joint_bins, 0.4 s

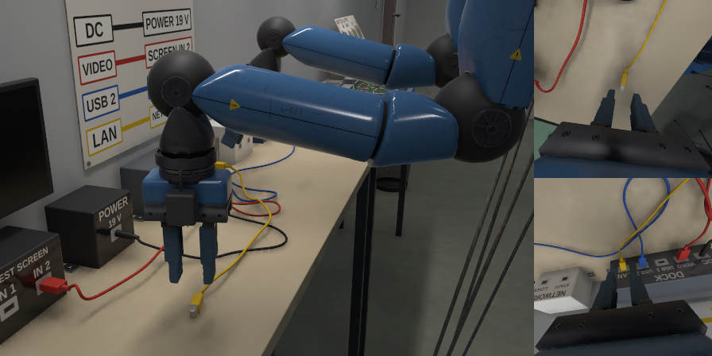R joints -9 9 95 -4 -79 9, 578 -150 99, 42 0 -91, 0 100 1, 25. L joints 17 3 99 0 -103 87, 440 326 66, 0 0 -100, -97 -25 0, 30. Torso joints 801. Base. Camera 164 863 389, 30 -90 -33, -95 -32 0

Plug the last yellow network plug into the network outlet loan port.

128 128 128 128 128 128 67 127 127 106 126 150 127 81 128 128 128 128
